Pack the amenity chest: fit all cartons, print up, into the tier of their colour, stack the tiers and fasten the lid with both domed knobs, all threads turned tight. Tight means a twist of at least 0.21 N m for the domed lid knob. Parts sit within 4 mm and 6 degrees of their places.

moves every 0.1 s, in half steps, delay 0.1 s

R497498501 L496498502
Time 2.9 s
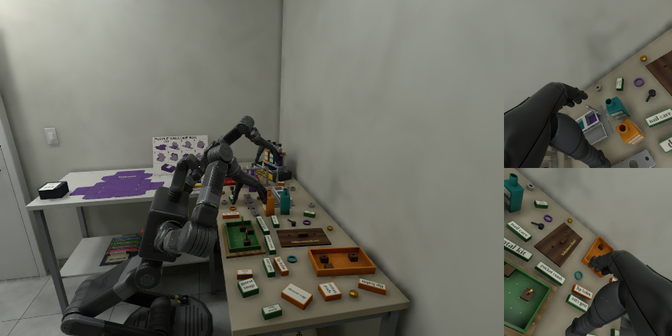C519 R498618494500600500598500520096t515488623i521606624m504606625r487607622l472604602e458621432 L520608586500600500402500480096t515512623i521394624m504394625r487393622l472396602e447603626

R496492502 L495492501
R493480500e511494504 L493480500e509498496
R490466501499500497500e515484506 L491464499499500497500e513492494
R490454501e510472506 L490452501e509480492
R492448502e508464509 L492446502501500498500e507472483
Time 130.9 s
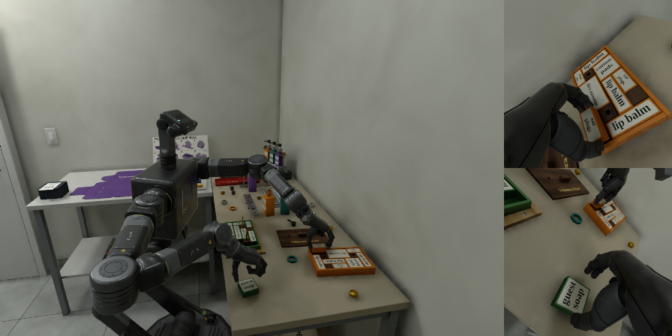C519 R498666444500600500593500538067t515506624i523588625m507588625r490541566l478539559e424612375 L569666489500600500400500494053t515488624i524419625m506419625r490457556l478458551e508604558

R499540502500498500500 L498510503
R497534501 L498512503
R497526501 L499512502
R498512503 L499512502
R498504503 L499510502
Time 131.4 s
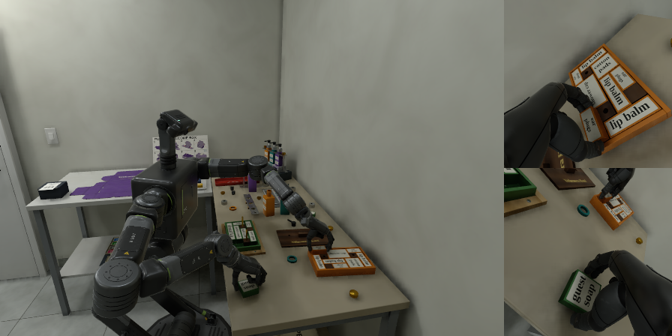C519 R498675444500600500592500539067t515506624i523588625m507588625r490541566l478539559e425615375 L569669489501600499400501494053t515488624i524419625m506419625r490457556l478458551e508606559

hold
hold
L498498503
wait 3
Lt499488499i499505500
Lm501506500
L498498503
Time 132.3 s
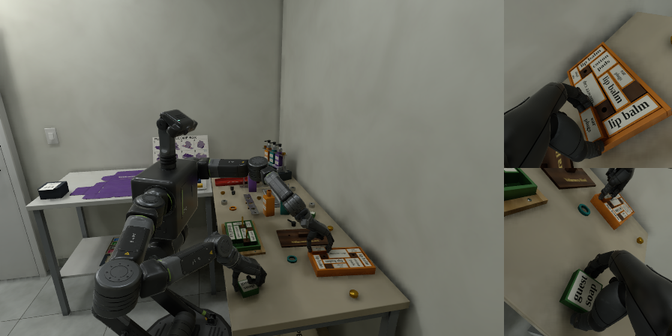C519 R498675445500600500592500539067t515506624i523588625m507588625r490541566l478539559e425615375 L569670489501600499400501494053t515488624i524419626m506419625r490457556l478458551e509607559

hold
hold
hold
Rt500506500i500495500m500495500 Lt500494500i500502500m500503500
Lt500499500i499500500m500501500
Ri500495500m500495500 Lt500501500i500499500m500499500
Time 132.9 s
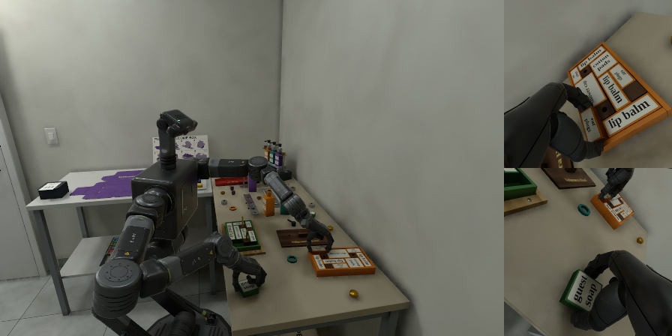C519 R498675444500600500592500539062t515508624i523585625m507586625r490541566l478539559e425615375 L569670489501600499400501494054t514488625i524419626m507419626r490457556l478458551e509607559

Rt500504500i500495500m500495500 L499498502t500501500i500498500m500498500
Rt500504500i500495500m500495500 Lt500502500i500498500m500498500
Rt500501500i500499500m499500500 Lt500503500i500497500m500497500
Rt501506500i500499500m500499500r500500499 Lt500506500i500495500m500495500r500501504l500501503
Rt501511499i500497500m500497499r500500497l501500497 Lt501506500
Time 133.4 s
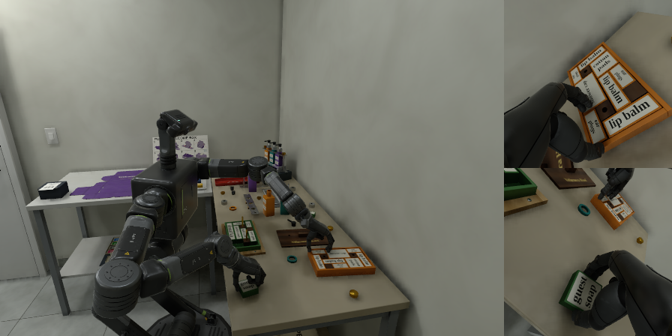C519 R498675445500600500592500539056t515510624i524581625m506581625r490541566l478539559e425615375 L570670490501600499400501494060t514490625i524416626m507416626r490457556l478458551e509607559

Rt501512499i500495500m500495499 Lm499497500r500502507l501502506
Rr500500497 Lt500501500l501501503
R499482502t500512499i499492499m500493499r500500497l500500498 L499490513500502500500t500499500m499500500r500500503l500500503
R499454502l500500498 L501476533500506500500m500500499r500500502l500500502
R498426503500494500500r500500497l500501498 L507470564500508500500r500500502
